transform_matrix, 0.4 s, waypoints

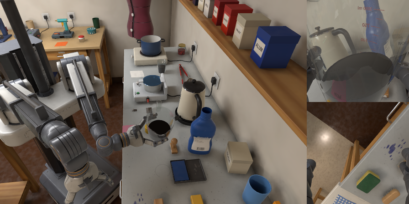R 686 -228 203, 0 0 -100, 9 100 0, 126, tips 0 -75 146, 12 74 147, -12 74 147. L 660 161 173, 43 90 -3, 84 -41 -36, 101, tips 0 56 146, 12 -62 147, -12 -61 147. Camera 1040 -342 826, -50 60 -62, 78 63 -1
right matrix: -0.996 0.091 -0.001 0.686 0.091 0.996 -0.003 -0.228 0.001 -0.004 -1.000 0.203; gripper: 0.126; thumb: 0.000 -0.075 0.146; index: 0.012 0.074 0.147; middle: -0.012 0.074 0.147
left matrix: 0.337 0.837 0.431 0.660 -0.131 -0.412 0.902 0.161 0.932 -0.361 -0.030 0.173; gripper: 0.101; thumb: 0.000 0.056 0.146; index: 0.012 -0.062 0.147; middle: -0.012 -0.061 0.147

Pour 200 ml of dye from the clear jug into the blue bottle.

right matrix: -0.996 0.090 -0.002 0.686 0.090 0.996 -0.003 -0.228 0.002 -0.003 -1.000 0.203
left matrix: 0.468 0.865 0.182 0.671 -0.114 -0.145 0.983 0.232 0.877 -0.480 0.031 0.220; gripper: 0.086; thumb: 0.000 0.021 0.144; index: 0.012 -0.033 0.149; middle: -0.012 -0.029 0.148
